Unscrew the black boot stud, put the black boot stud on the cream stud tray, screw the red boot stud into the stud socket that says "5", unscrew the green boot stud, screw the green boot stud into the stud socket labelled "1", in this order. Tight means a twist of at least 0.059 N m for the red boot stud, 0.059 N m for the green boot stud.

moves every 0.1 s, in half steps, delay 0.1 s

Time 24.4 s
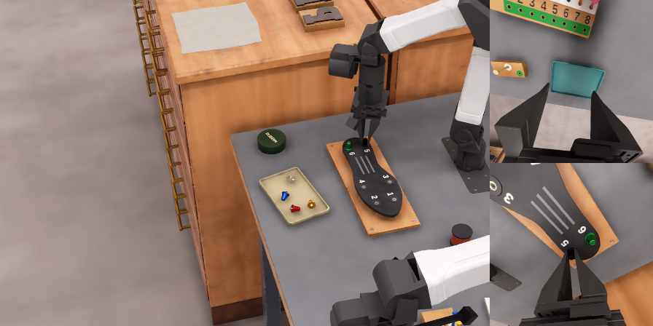C541 R553807615501600504401500514012 L552793445502600501516501401075

R496500505500368496500
R495500503500368496500
R496498502499368494500
R496498502499366494500
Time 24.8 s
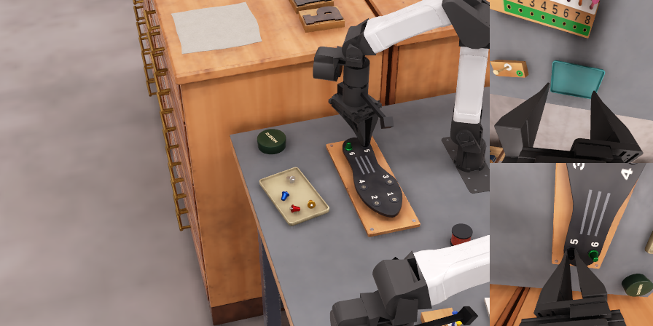C541 R553807615501600503425503434012 L552793445502600501516501401075

R496498502500368496500
R499498503500368496500
R503498501500370496500
R501498502502366495500
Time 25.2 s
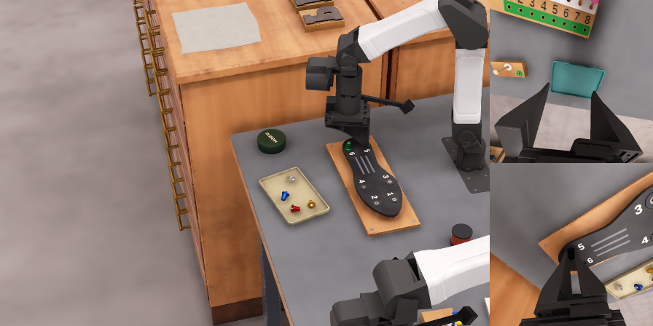C541 R553807616501600503501503400012 L552793445502600501516501401075

R501498502503366496500
R503498501503366496500
R503500501501368497500
R506500499502368495500
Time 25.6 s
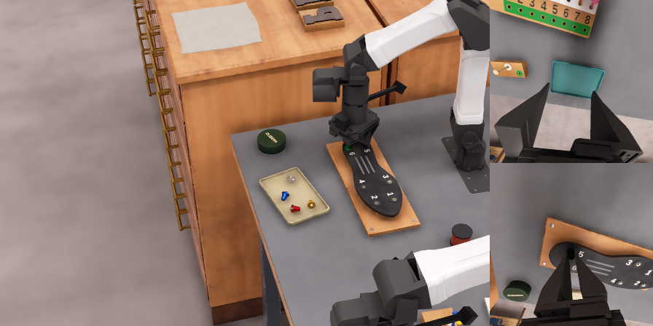C541 R552807616500600503577502437012 L552793445502600501516501401075

R509500500502370492500
R511500503502370492500
R512502505501380493500
R512502505502418495500
